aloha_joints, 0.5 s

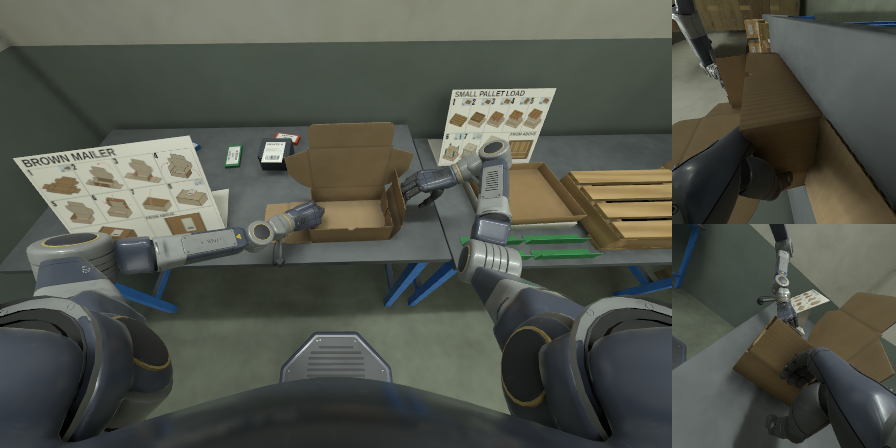R joints 26 51 -8 43 60 -111 -101, 536 -242 91, -1 31 -95, -4 95 31, 51, tips 15 14 124, 21 80 125, 4 79 125, -12 82 122, -27 83 109. L joints 49 64 -124 90 -51 -15 55, 544 80 38, 82 -1 -57, -5 99 -9, 0, tips 13 -41 123, 23 -53 125, 7 -54 124, -10 -43 56, -22 -42 51. Torso joints 581. Base. Head 0 57. Camera 101 -1 648, 54 0 -84, 0 -100 0
[0.862, 1.115, -2.158, 1.571, -0.895, -0.266, 0.952, 0.00, 0.013, -0.041, 0.123, 0.023, -0.053, 0.125, 0.007, -0.054, 0.124, -0.010, -0.043, 0.056, -0.022, -0.042, 0.051, 0.455, 0.888, -0.139, 0.746, 1.042, -1.931, -1.767, 0.53, 0.015, 0.014, 0.124, 0.021, 0.080, 0.125, 0.004, 0.079, 0.125, -0.012, 0.082, 0.122, -0.027, 0.083, 0.109, 0.581, 0.000, 0.000, 0.000, -0.001, 1.000]

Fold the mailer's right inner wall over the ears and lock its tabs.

[0.878, 1.071, -2.148, 1.552, -0.952, -0.252, 0.946, 0.00, 0.017, -0.057, 0.117, 0.022, -0.046, 0.122, 0.005, -0.047, 0.121, -0.010, -0.043, 0.055, -0.021, -0.042, 0.051, 0.383, 0.765, -0.085, 0.930, 1.215, -1.864, -1.787, 0.54, 0.015, 0.014, 0.124, 0.021, 0.081, 0.125, 0.004, 0.081, 0.125, -0.012, 0.081, 0.122, -0.027, 0.083, 0.109, 0.579, 0.000, 0.000, 0.000, -0.001, 0.999]
